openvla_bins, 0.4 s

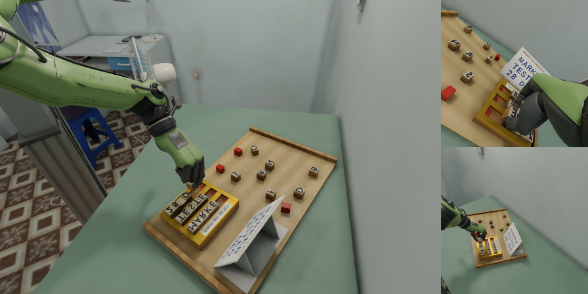R -73 85 619, 1 84 54, 76 34 -55, 8, tips 15 31 124, 16 63 125, 7 45 62, -10 43 55. Base. Camera 1361, -8 -76 -64

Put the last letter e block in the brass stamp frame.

129 138 135 130 126 131 0 129 129 128 128 128 128 128 128 128 128 128 128 128 128 128
